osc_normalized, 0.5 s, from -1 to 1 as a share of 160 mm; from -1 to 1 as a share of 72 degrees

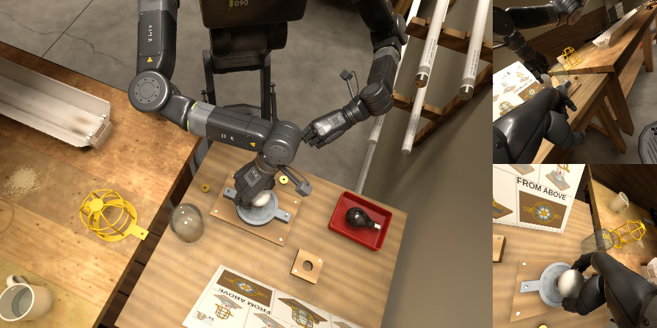R 520 -61 114, -10 24 -97, 38 -89 -26, 54, tips 15 12 125, 24 81 125, 7 80 125, -10 42 56, -22 42 51. L 346 122 59, -6 -35 -94, -36 88 -31, 27, tips 15 -18 124, 16 -76 125, 6 -44 74, -10 -40 66, -22 -39 60. Base. Camera 789 -173 947, -39 10 -91, 16 99 4

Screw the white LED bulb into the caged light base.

[0.000, -0.002, 0.004, 0.000, 0.000, 0.000, -0.33, -0.003, -0.030, 0.000, 0.000, 0.025, 0.001, 0.000, 0.034, 0.000, 0.002, -0.006, 0.024, -0.004, -0.003, 0.017, 0.000, 0.000, 0.000, 0.000, 0.000, 0.000, 0.43, 0.000, 0.000, 0.000, 0.000, 0.000, 0.000, 0.000, 0.000, 0.000, 0.000, 0.000, 0.000, 0.000, 0.000, 0.000, 0.000, 0.000, 0.000]
